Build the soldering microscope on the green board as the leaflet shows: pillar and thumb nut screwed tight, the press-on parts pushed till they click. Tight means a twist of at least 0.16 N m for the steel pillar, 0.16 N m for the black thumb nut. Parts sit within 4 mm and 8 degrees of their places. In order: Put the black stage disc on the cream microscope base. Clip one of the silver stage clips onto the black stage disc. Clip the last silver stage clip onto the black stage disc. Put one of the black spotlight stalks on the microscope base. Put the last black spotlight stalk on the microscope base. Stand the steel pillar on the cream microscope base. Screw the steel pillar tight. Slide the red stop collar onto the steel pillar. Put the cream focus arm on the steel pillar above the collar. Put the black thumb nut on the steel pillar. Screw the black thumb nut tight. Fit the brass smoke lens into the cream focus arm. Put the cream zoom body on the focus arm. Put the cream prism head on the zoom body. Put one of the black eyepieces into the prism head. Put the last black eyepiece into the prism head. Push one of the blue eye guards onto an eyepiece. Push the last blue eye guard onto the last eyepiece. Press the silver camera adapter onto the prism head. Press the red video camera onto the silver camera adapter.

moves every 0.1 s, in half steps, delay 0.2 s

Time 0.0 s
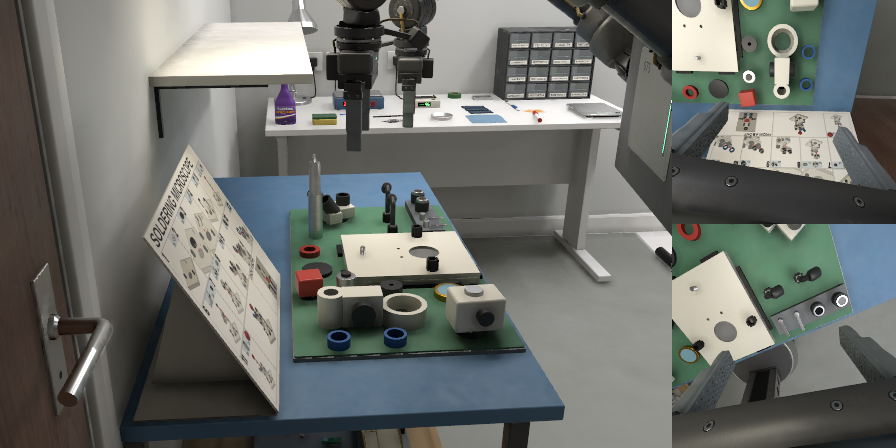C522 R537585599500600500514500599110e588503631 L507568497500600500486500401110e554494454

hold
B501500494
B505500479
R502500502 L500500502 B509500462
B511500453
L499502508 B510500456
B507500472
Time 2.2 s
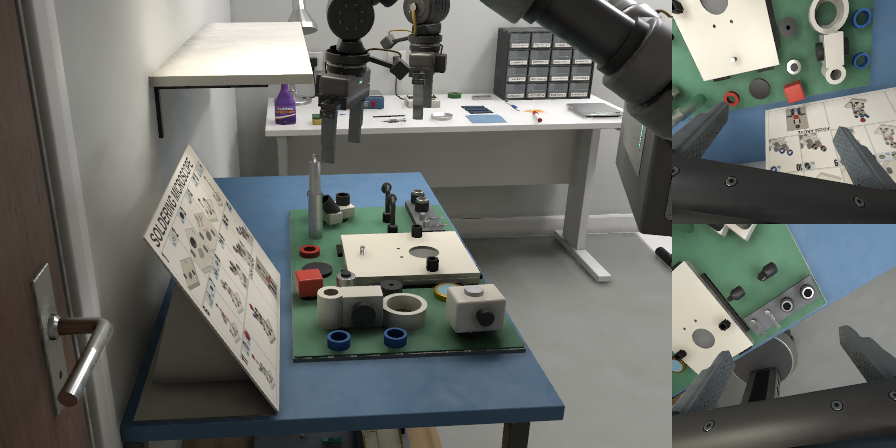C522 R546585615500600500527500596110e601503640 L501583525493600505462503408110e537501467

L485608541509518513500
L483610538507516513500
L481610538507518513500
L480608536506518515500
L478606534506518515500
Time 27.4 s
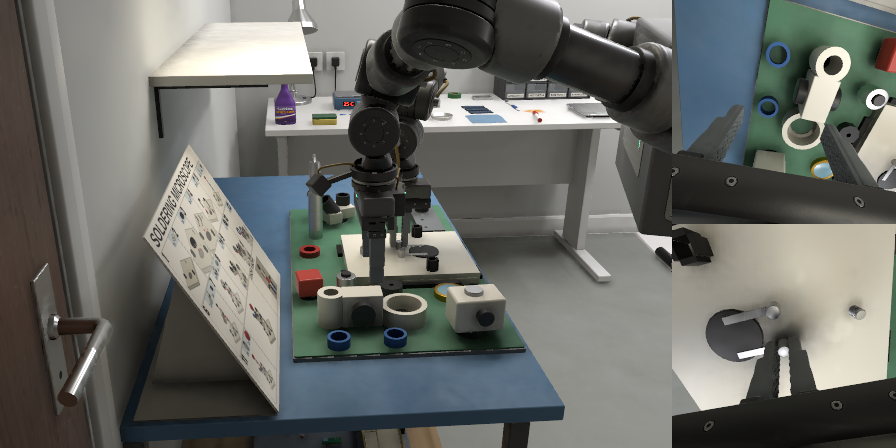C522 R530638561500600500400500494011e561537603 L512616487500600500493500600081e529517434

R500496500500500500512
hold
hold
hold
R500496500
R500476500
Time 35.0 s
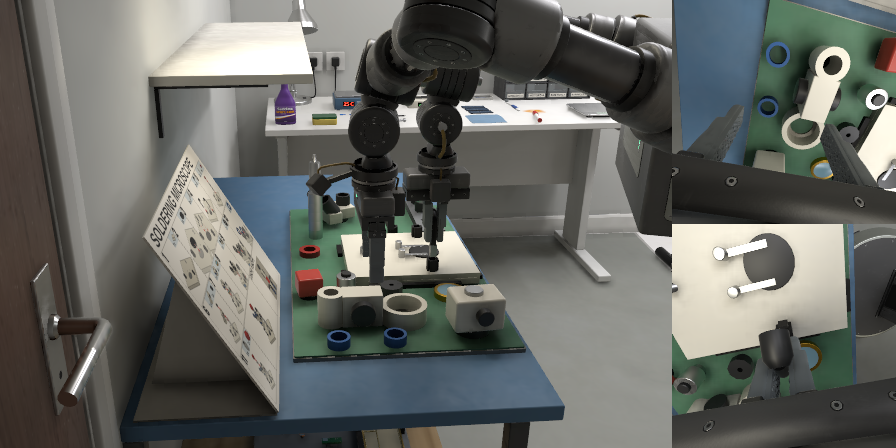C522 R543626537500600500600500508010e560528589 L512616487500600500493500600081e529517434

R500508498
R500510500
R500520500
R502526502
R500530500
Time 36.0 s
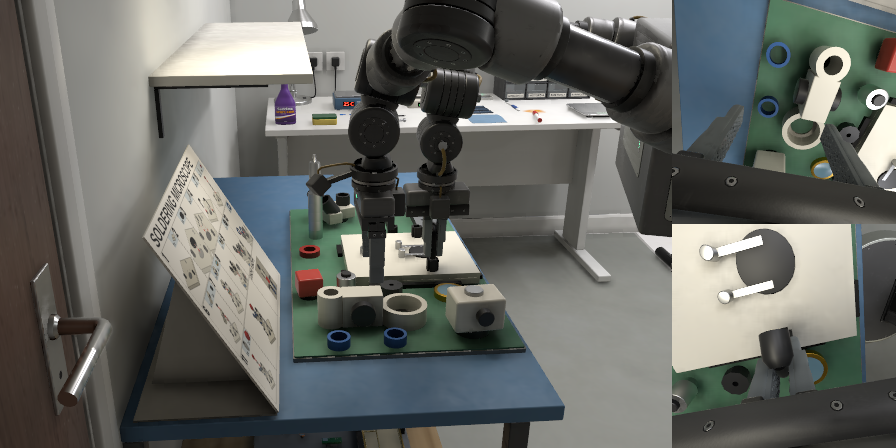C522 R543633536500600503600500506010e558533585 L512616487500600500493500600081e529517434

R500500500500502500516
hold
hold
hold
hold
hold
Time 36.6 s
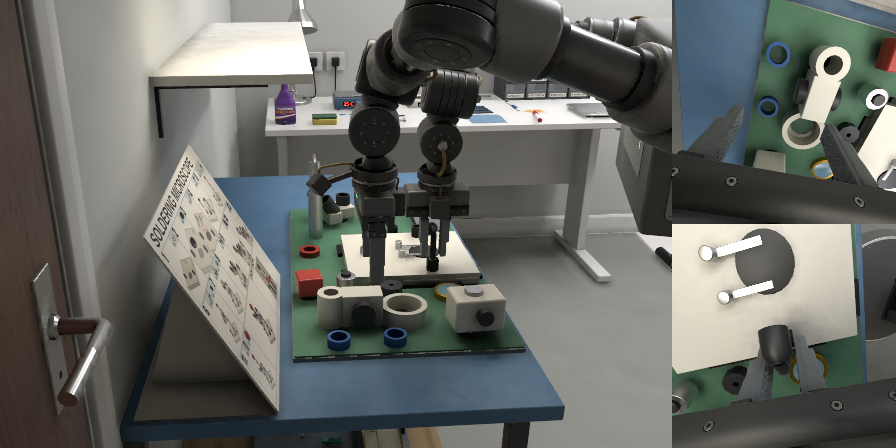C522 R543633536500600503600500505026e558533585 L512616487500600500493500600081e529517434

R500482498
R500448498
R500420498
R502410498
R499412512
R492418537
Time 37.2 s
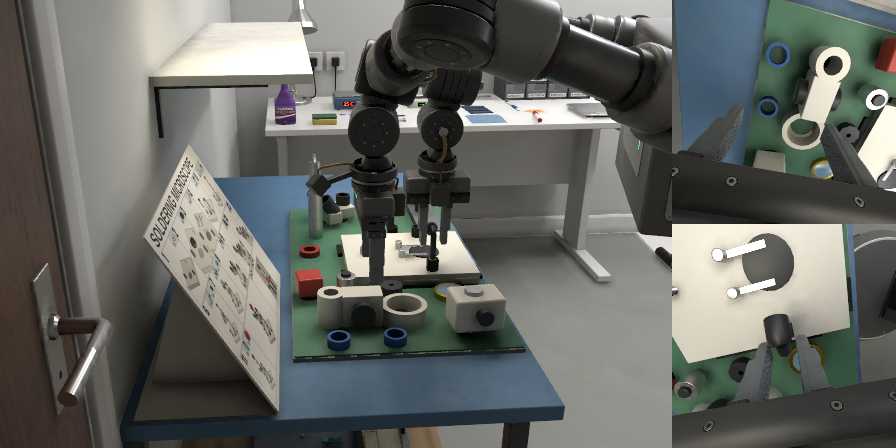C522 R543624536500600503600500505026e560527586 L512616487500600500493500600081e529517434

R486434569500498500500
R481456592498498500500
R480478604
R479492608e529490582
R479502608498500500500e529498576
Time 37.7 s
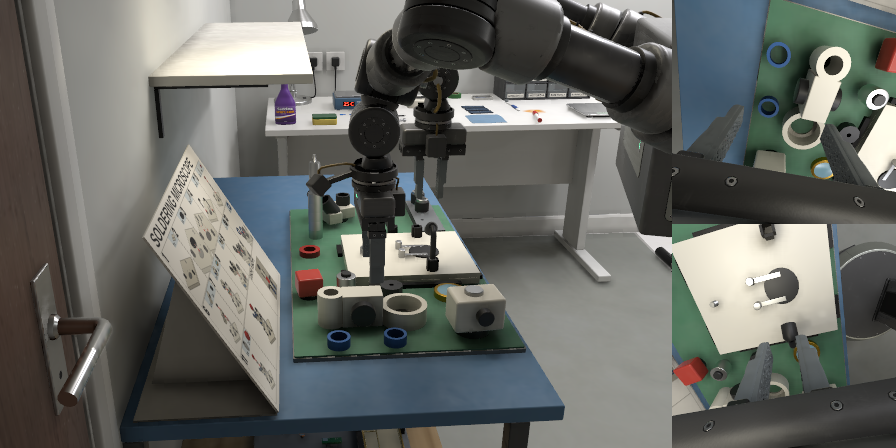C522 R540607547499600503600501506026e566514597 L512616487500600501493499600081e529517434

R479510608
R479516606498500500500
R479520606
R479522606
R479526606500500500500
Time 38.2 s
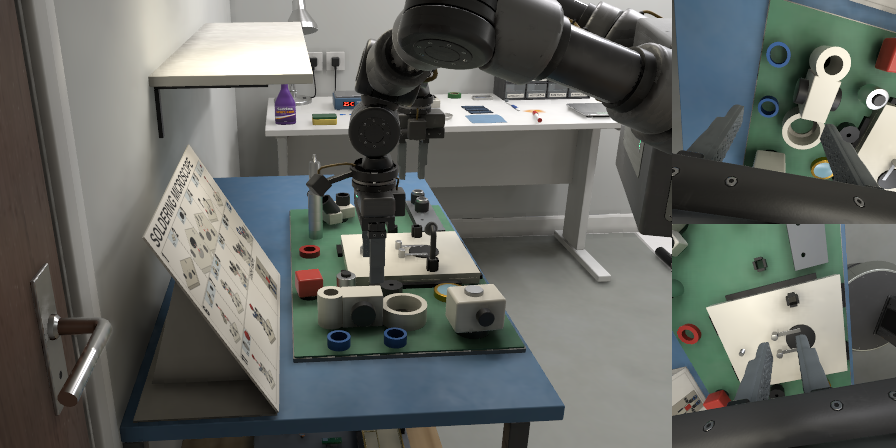C522 R535607573500600501600500506026e573515616 L512616487500600501493500600081e529517434

R480528602498498500500
R482530601
R483532593
R485530579500500500500
R489530557
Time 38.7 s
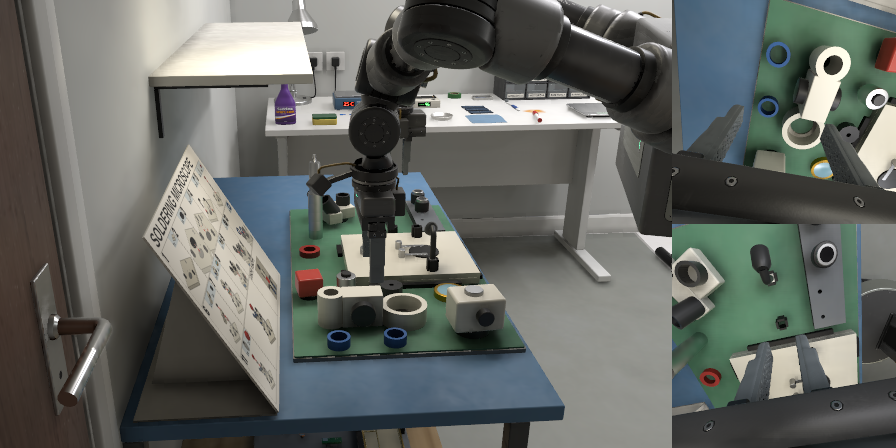C522 R530614599500600499600500507026e579521629 L512616487500600500493500600081e529517434

R492530533500500502500
R498524514
R500512504
R500502500500500500500
hold
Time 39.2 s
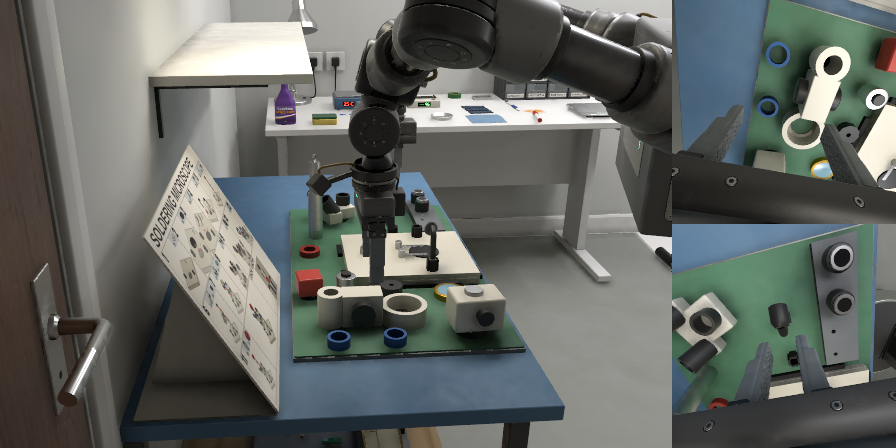C522 R528621611500600499600500507026e580526634 L512616487500600500493500600081e529517434

hold
R500522500
R502544502
R502566502e486536498
R500568500500502500500
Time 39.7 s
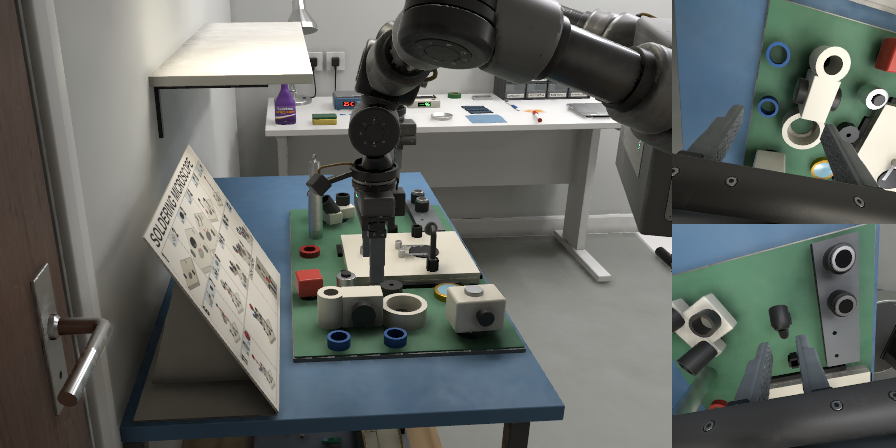C522 R528622611500600499600500507026e580527634 L513616487500600500493500600081e529517434

R500560498
R500544498
R500522500
R500510500e502512504
Re503510506
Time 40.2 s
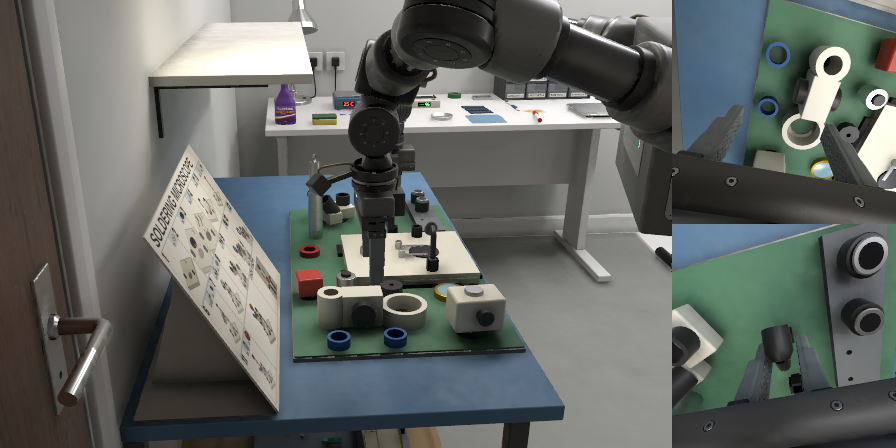C522 R528637611500600498600500506026e577536633 L512616487500600500493500600081e529517434

hold
hold
R500500500500500500474
hold
hold
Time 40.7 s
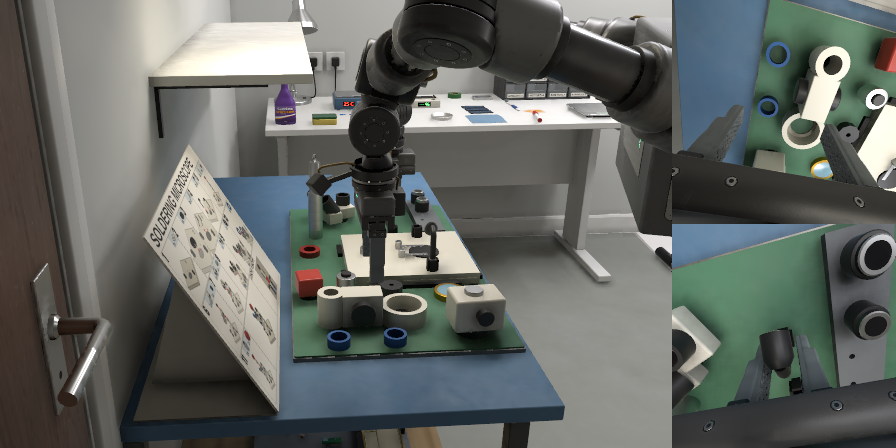C522 R528638611500600499600500506026e577538634 L512616487500600500493500600081e529517434

hold
hold
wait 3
R500458500
R502420496498502500500
R506394483500514500500
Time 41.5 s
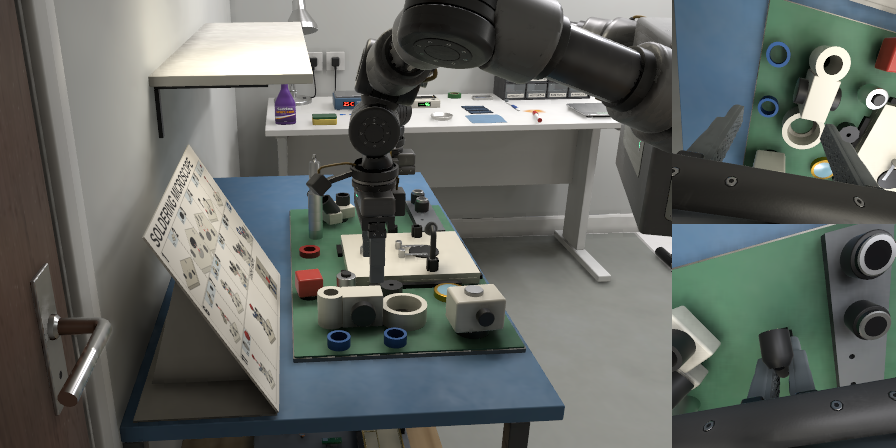C522 R528638611500600499600500506010e577538634 L513616487500600500493500600081e529517434

R516404464500526500500
R523422440502534498500
R529446421500536498500 L500500500
R533472407500536498500
R536490403500536500500
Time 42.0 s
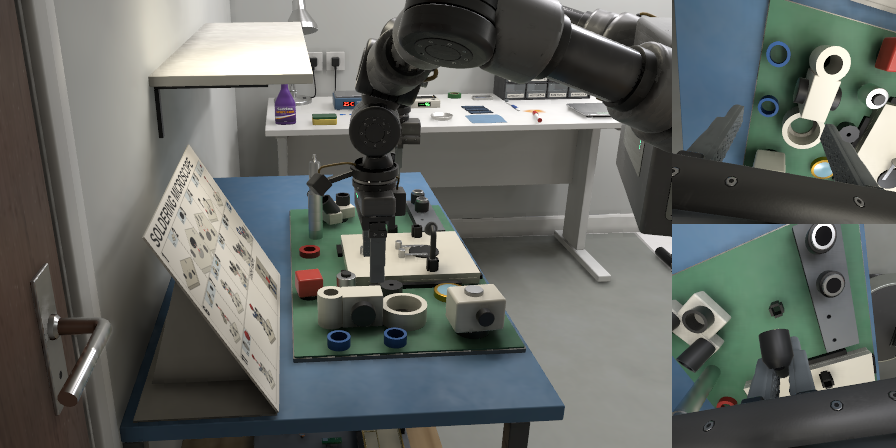C522 R530618605500600499600500492010e580525634 L513616487500600500493500600081e529517434

R533510405500536500500e472504462
R530526413500536498500
R524540430500536498500
R516544450500540500500
R509530475500568500500
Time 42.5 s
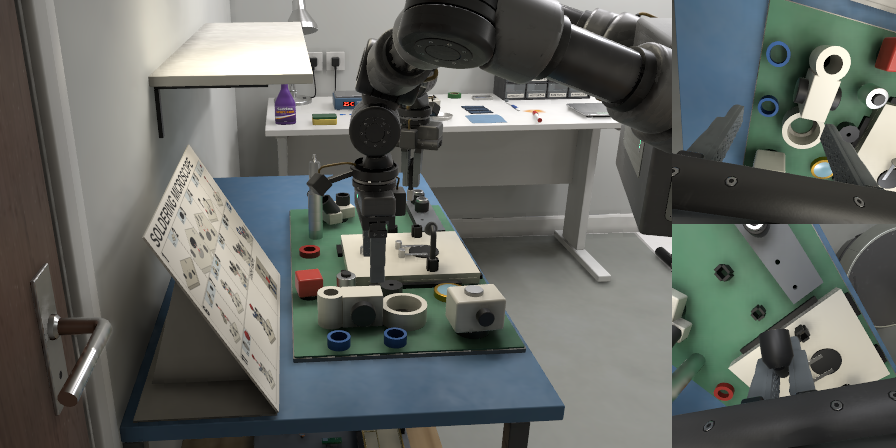C522 R538617583500600500593500462010e575524626 L513616487500600500493500600081e529517434

R503512490500598500500e493514495
R502500500500618500500e499492494
R500500500500622500500
R500500500500624500500
R500500500500624500500e500506502
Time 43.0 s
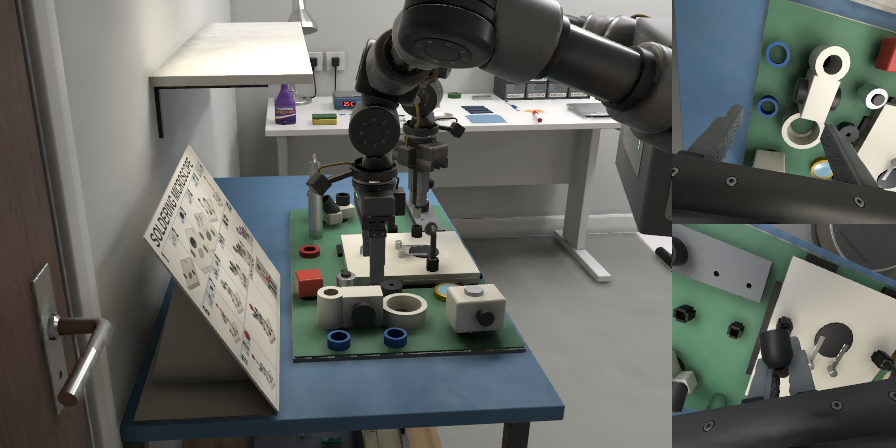C522 R540623577500600500552500415010e572529623 L513616487500600500493500600081e529517434

R500500502502624500500e500492498
R500498500502624500500
R502498498500624500500e500502500
R500500500500622500500e500494498
R500500500500624500500
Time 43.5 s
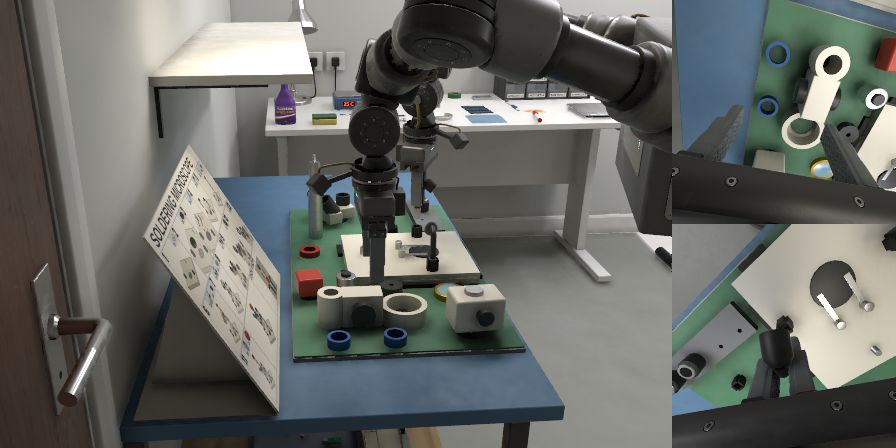C522 R540623577500600500452500412010e571530623 L513616487500600500493500600081e529517434

R500500500500616500500e500508504
R502512498500582500500
R500520500500542500500
R500518498
R500508500
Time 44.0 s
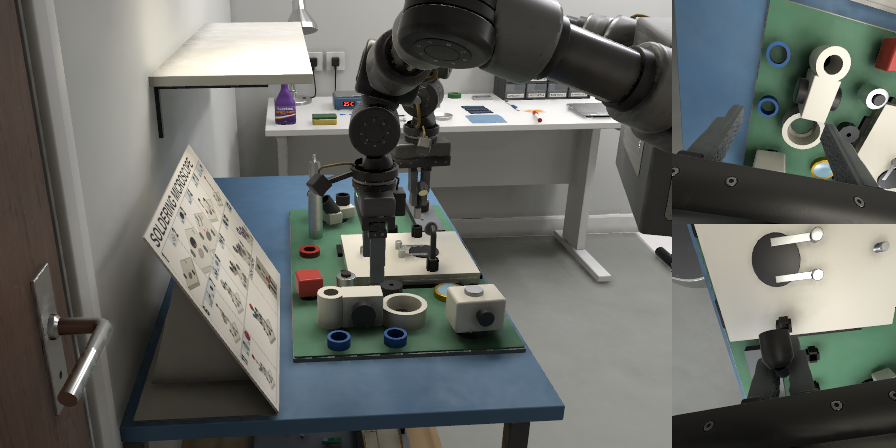C522 R540623576500600500401500487010e571531623 L513616487500600500493500600081e529517434

R500502500500500500500
R502500500
hold
R500500500498500500500
R500502500494500499500
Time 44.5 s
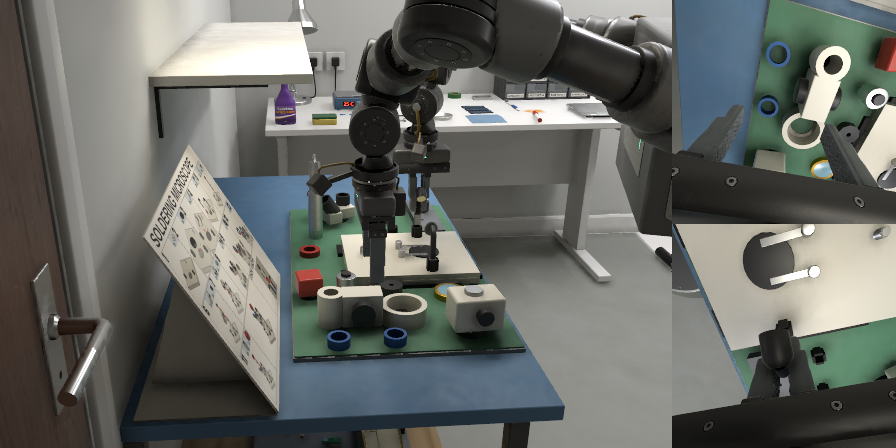C522 R540626576500600500400500493010e571533623 L513616487500600500493500600081e529517434

R500506500492502501500
R500510500
R500516500498500500500
R500522498
R500528500
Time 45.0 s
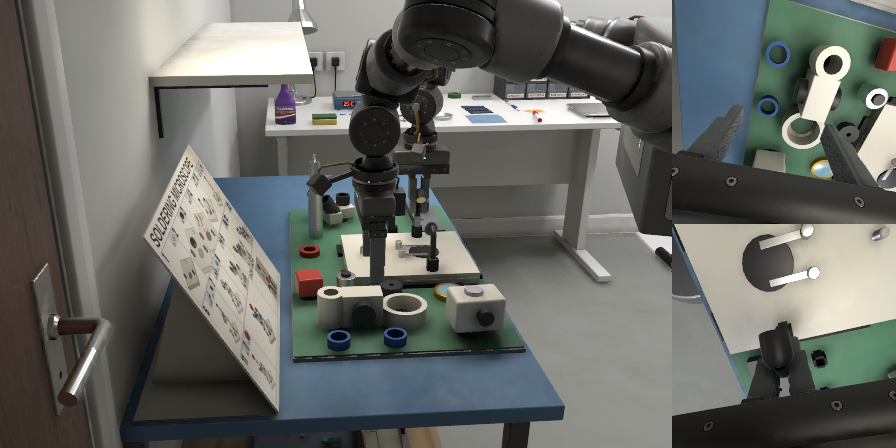C522 R540627576500600496400500494010e572535626 L513616487500600500493500600081e529517434

R500526500
R502520500
hold
hold
hold
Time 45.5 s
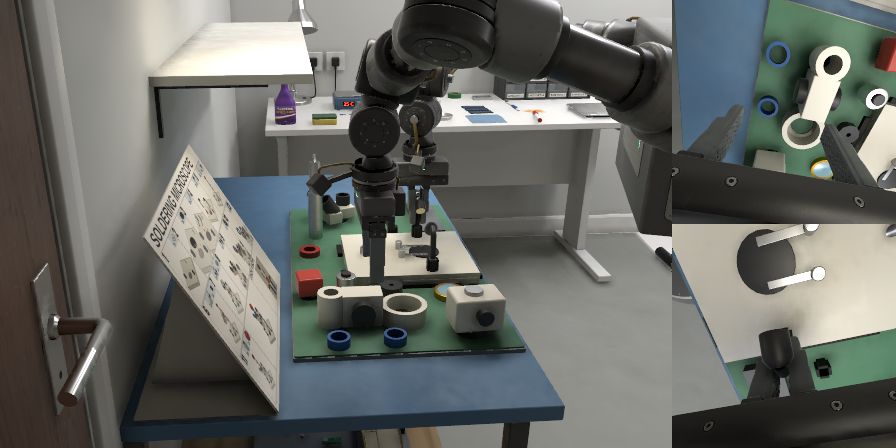C522 R540633576500600496400500494010e571539625 L513616487500600500493500600081e529517434

R500502500500500500516
hold
hold
R500500500
hold
hold
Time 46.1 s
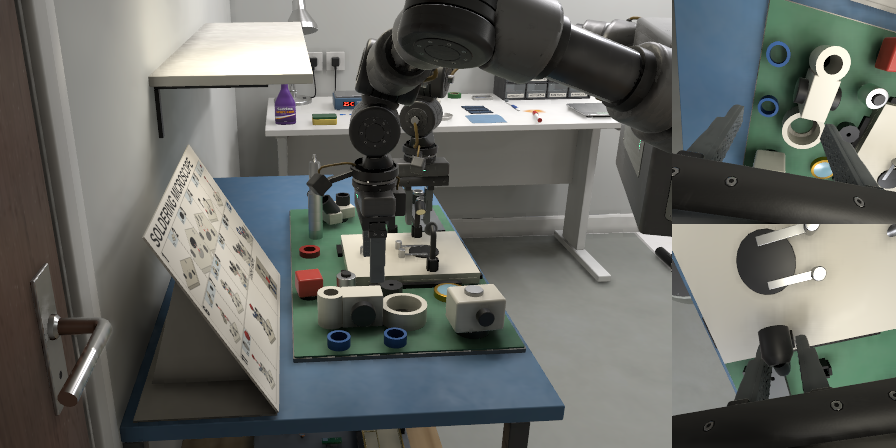C522 R540633576500600497400500494026e571539625 L513616487500600500493500600081e529517434

R500480500e504478500
R500448502
R500420502
R502410502
R496414504502492502500
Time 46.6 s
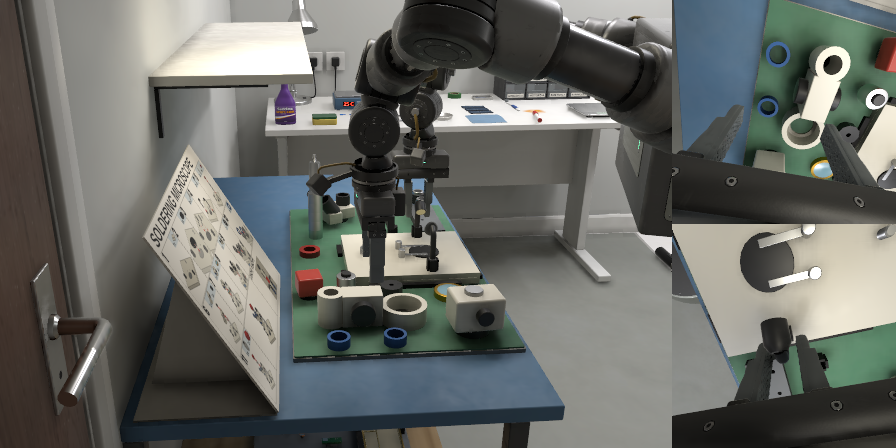C522 R540627576500600496400500494026e571535625 L512616487500600500493500600081e529517434

R485420506505480509500e520424488
R473432509509470513500e517420478
R459436509512464516500e513428473
R448448510512464516500e505454472
R438456511514464516500
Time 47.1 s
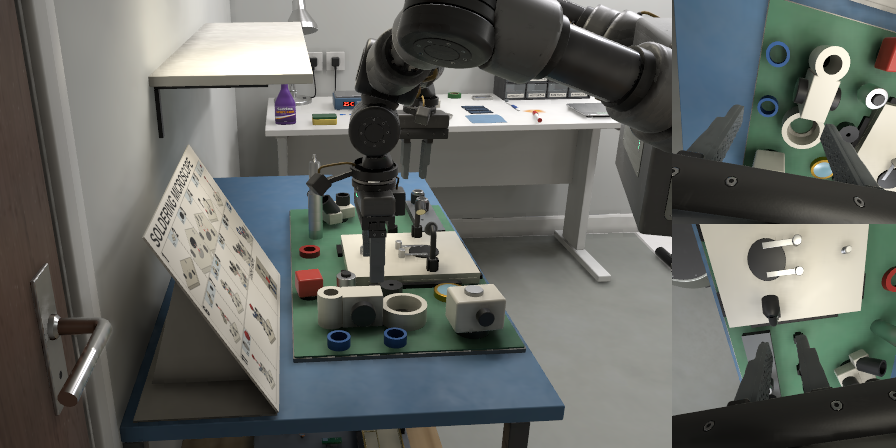C522 R537608578494600500402494479026e576519624 L513616487500600500493500600081e529517434

R432466512514464516513
R426474511516464514500
R424480511516466514500
R424488511516466514500
R424496513518466514500
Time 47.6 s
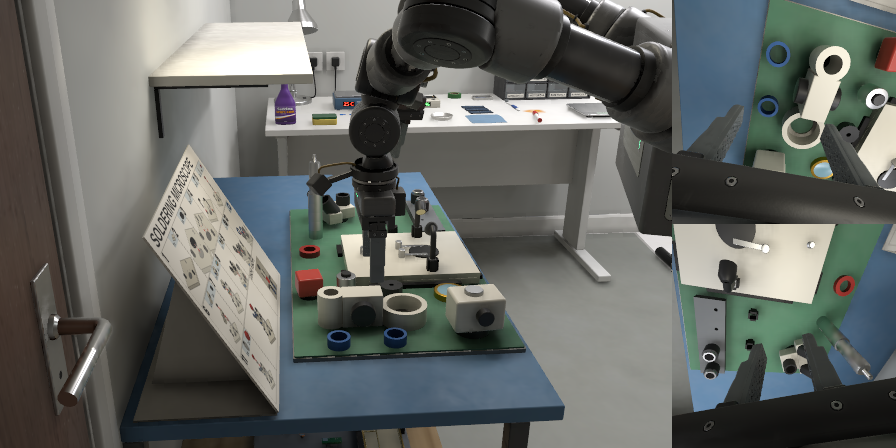C522 R521598580481598508415487450039e576511617 L513616487500600500493500600081e529517434

R426504515521466513500
R430510514521466513500e482506466
R434514514521466513500
R444516512523466513500
R456520511523468511500
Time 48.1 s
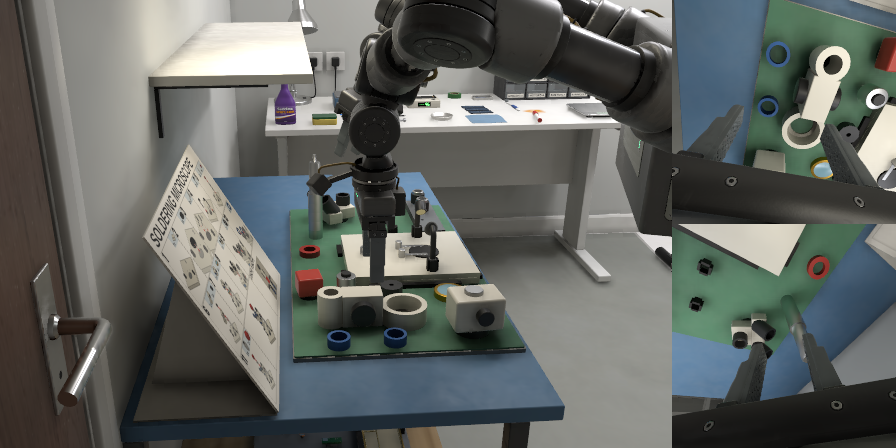C522 R503599584467593515434489425039e571512608 L513616487500600500493500600081e529517434

R467524510521472511500
R477526509517478508500
R487518507511486505500e492518501
R496510504
hold
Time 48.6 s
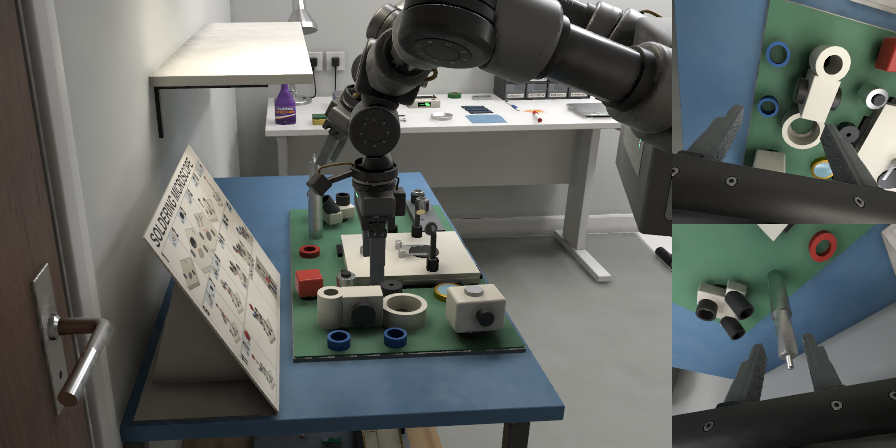C522 R494604586456587522454499411039e568515604 L513616487500600500493500600081e529517434

R500500500500500500500
hold
hold
R491518505e493522505
R481536510e487546511
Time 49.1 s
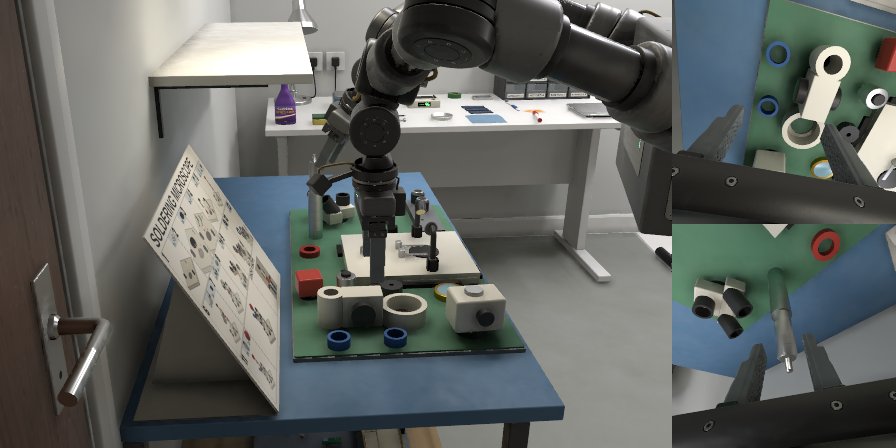C522 R493604586455587522455500410039e567517604 L513616487500600500493500600081e529517434

R474554515
R470556515
R475548511e486548500
R483534508e491544507
R491518505e495530507
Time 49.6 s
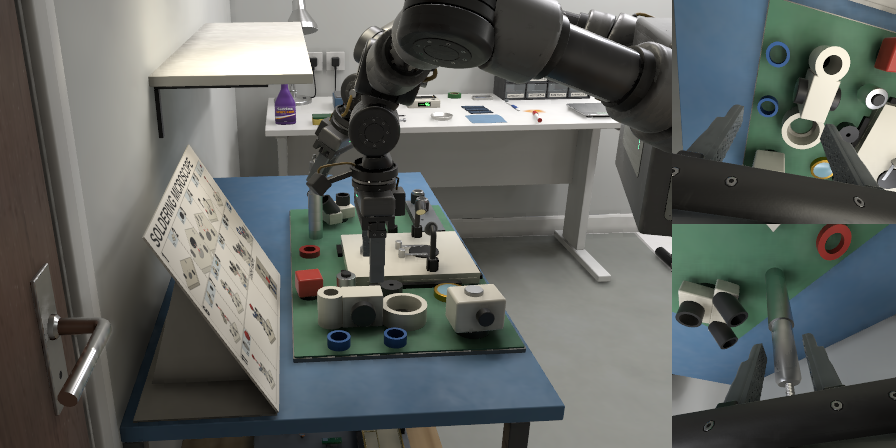C522 R488614589456587522455500411039e564526605 L512616487500600500493500600081e529517434

hold
R498500502
hold
R500500498500498500473
hold
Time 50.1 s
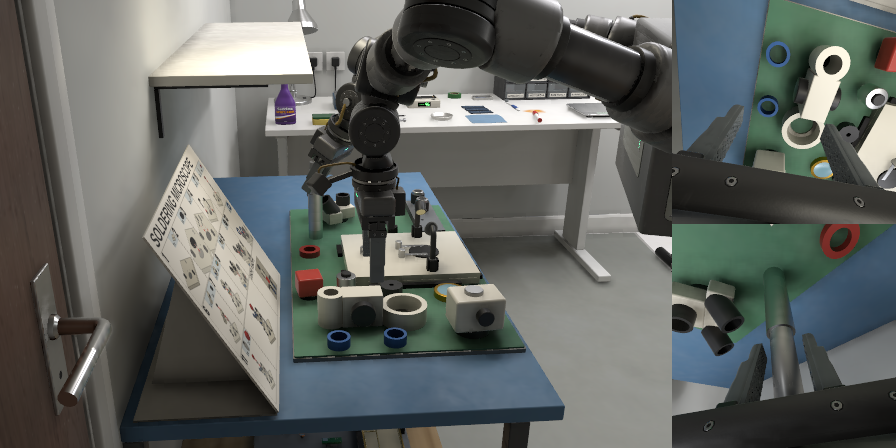C522 R486618590455587522455500411039e563532606 L513616487500600500493500600081e529517434

hold
hold
R500500500
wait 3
R500472500
R504446498500498500500
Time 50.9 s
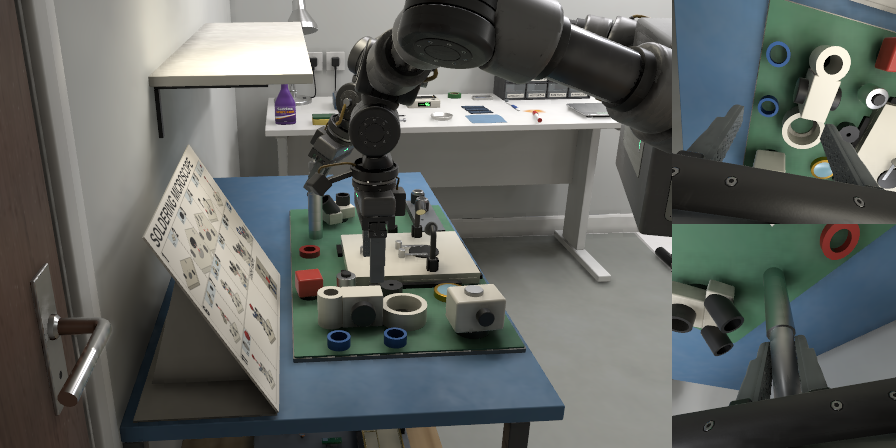C522 R486618590455587522456500410023e563532606 L513616487500600500493500600081e529517434

R520428486500488498500
R544434471498474496500
R559446459498466496500
R562456451498464496500
R560468439498464498500
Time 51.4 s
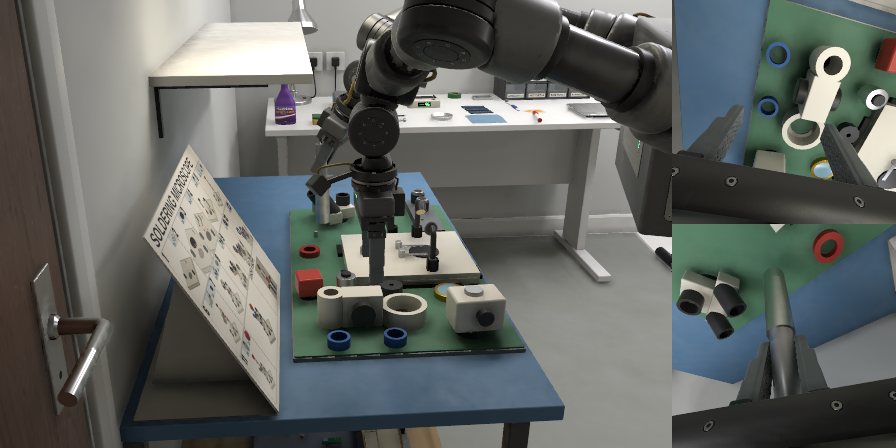C522 R491606586455588517466500406023e566524609 L512616487501600500493500600081e529517434

R553474428498462498500e517468510
R546480419498462500500e510474497
R540486416500464500500
R534496417500464502500
R527504423500464502500
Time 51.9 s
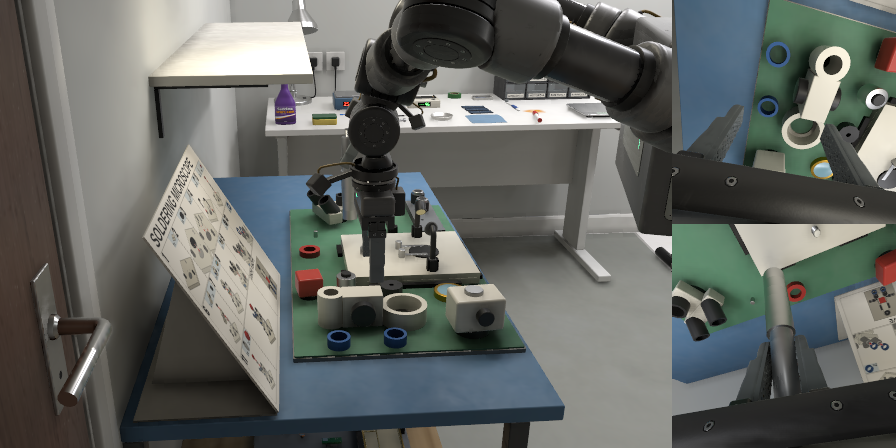C522 R504600570454589501496500400023e572516614 L512616487501600500493500600081e529517434

R522514436498464504500
R518522450498464504500
R511528473500472504500
R505528489500480504500
R502518498500490502500
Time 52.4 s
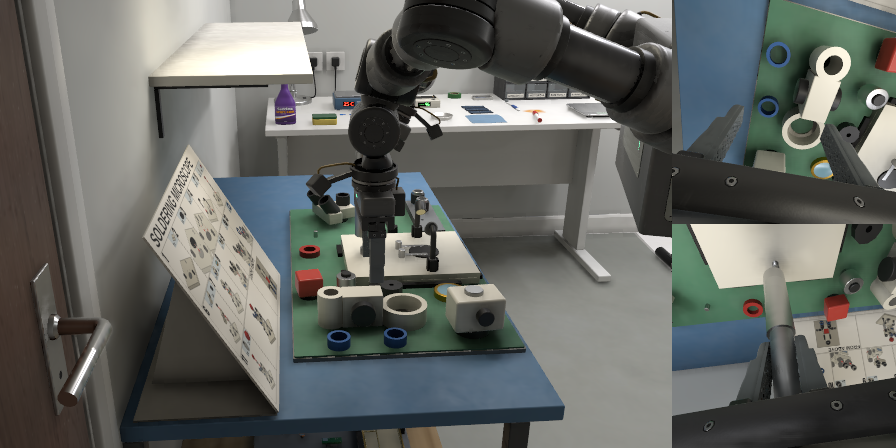C522 R509603554453587487526499403023e570517612 L512616487500600500493500600081e529517434

R502504498
hold
hold
hold
R500500500
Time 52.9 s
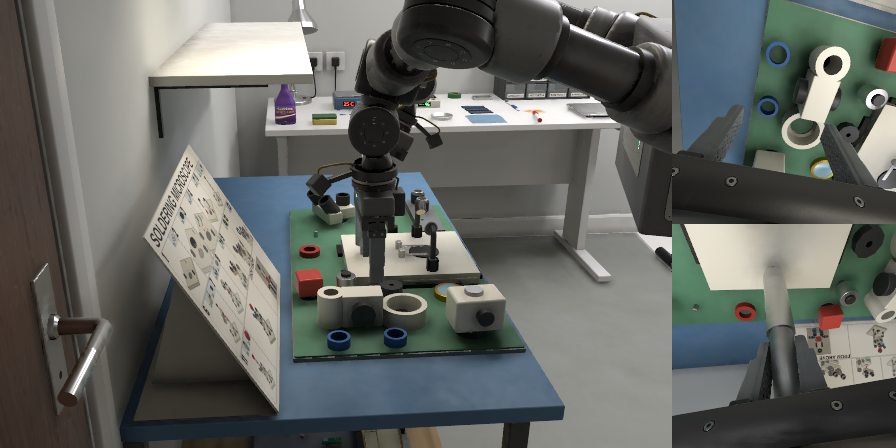C522 R510607554453587484532500405023e570521614 L512616487500600500493500600081e529517434

R500504500
R502506500
R502508500
R502512500
R502516500
R502512500
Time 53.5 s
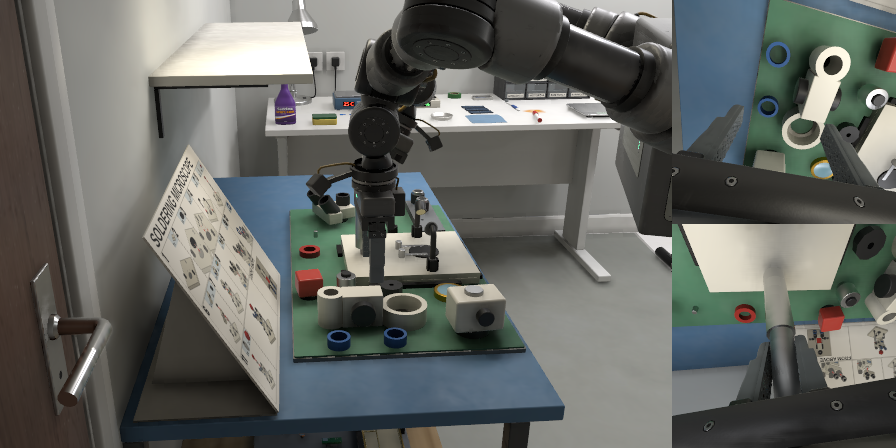C522 R510608554453587484532500405023e569522614 L512616487500600500493500600081e529517434

hold
hold
R500502500500500500510
hold
hold
hold
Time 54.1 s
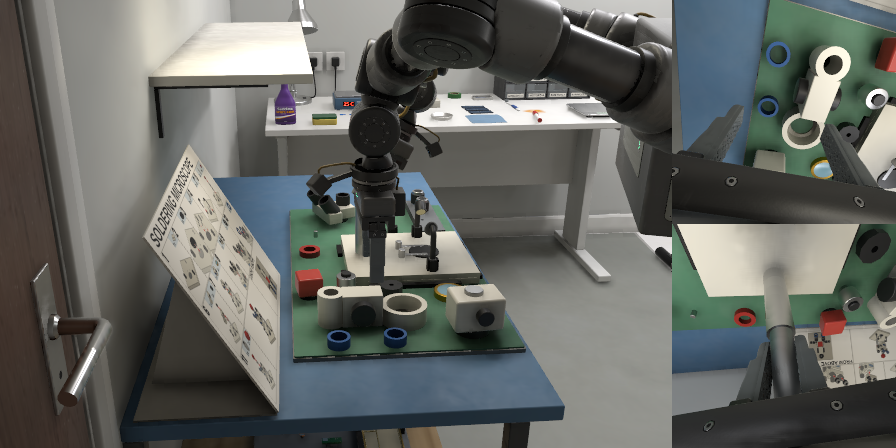C522 R510611554453587484532500405023e569524614 L513616487500600500493500600081e529517434

R500500500500500498500
R502500500503500490500
R504500500507500479500e492482467
R504500500509500473500
R504500500511500471500
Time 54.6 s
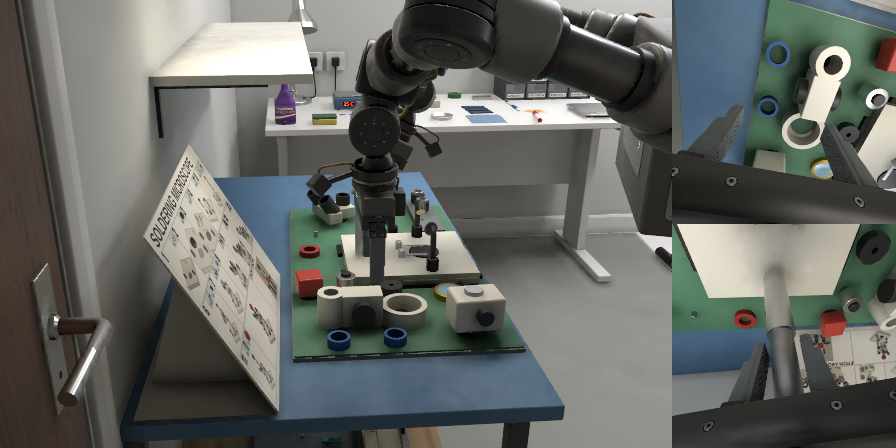C522 R510611554455588484532500405033e568524613 L513616487500600500493500600081e529517434

R504502500511500471500
R504502502510500469500
R504502502509500471500
R504502502509500471500
R506502501511500471500
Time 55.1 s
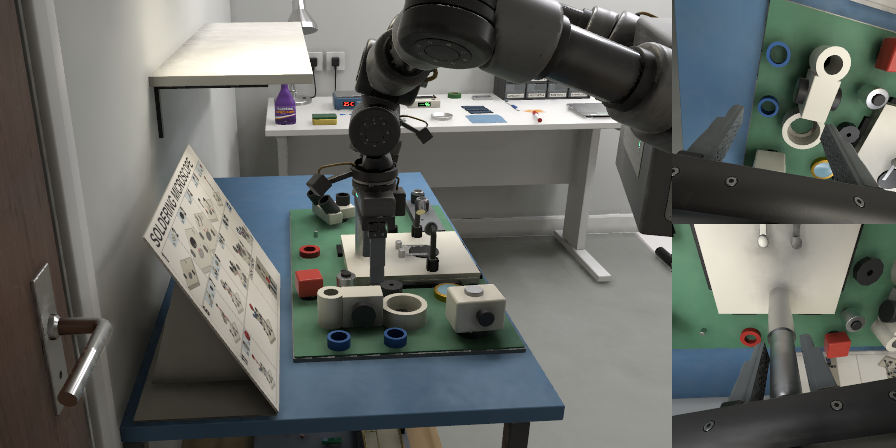C522 R511612554477597492532500405033e565521602 L513616487500600500493500600081e529517434

R506502501511492471500
R504502500508454483500
R500500500505410493500
R500500502502382500500
R502498502500376500500e506480487
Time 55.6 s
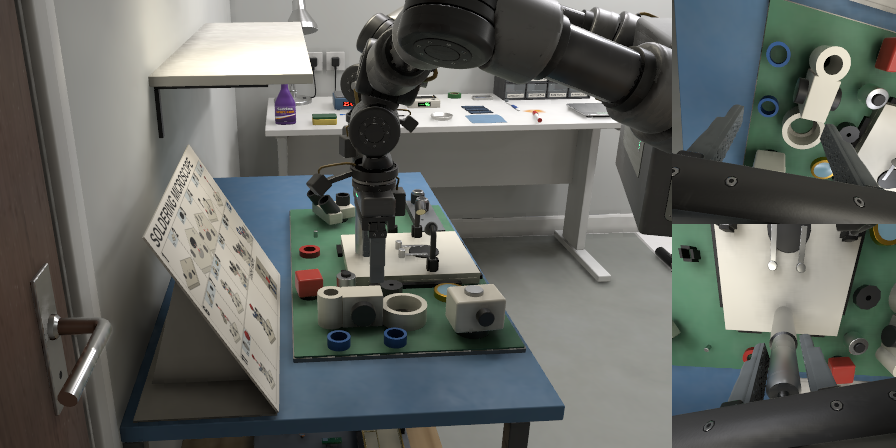C522 R512612554500600499541500409033e562521587 L513616487500600500493500600081e529517434

R502498500500374500500e502492496
R500500500500374500500e500500500
R500500500500374500500e500500500
R500500500500380500500e500498498
R500498500500400500500
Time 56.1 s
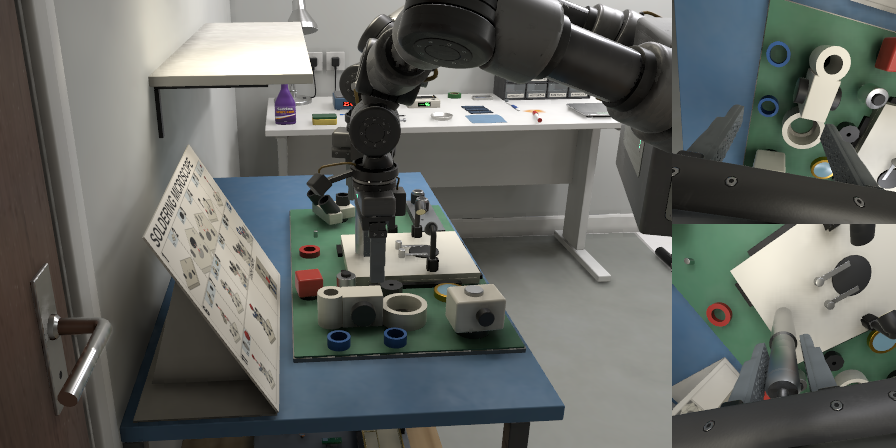C522 R512612554500600500599500487033e563518585 L513616487500600500493500600081e529517434

R500500500500424500500
R500500500500458500500
R500500500500482500500
hold
R502500500500500500480
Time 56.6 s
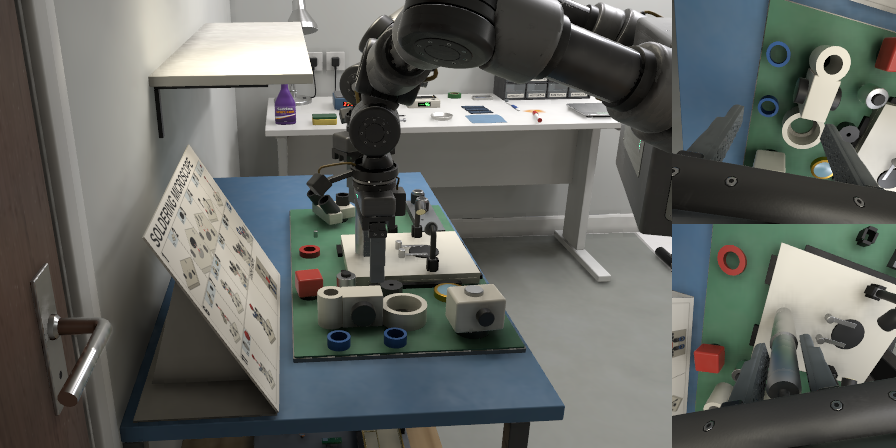C522 R512612554500600500581500559033e563516583 L513616487500600500493500600081e529517434

R502500500
hold
hold
hold
hold
